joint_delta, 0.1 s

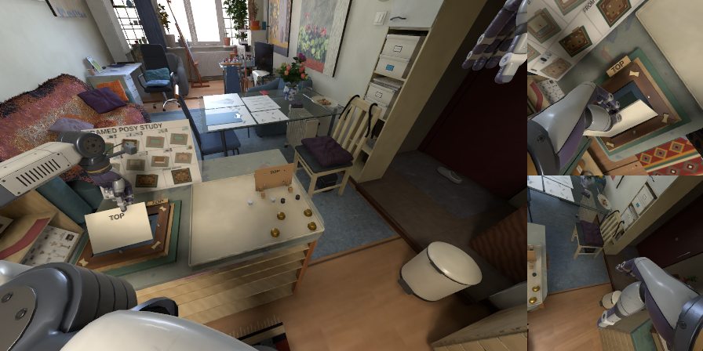R joints 125 30 -81 74 -94 97 -137, 591 -161 543, 0 0 -100, 100 0 0, 96, tips 15 -12 123, 21 106 124, 4 106 125, -13 107 122, -28 104 102. L joints 99 108 -100 95 88 -92 29, 267 605 137, -49 -42 -76, -56 -51 65, 0, tips 14 -42 124, 22 -53 125, 6 -54 126, -10 -43 56, -22 -42 51. Torso joints 720. Base. Head 25 41. Camera 127 35 600, 68 32 -66, 42 -91 0

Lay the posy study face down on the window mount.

L497501495498500509497500t503465481i498514493m498518489r500501500l500500500 B500500500
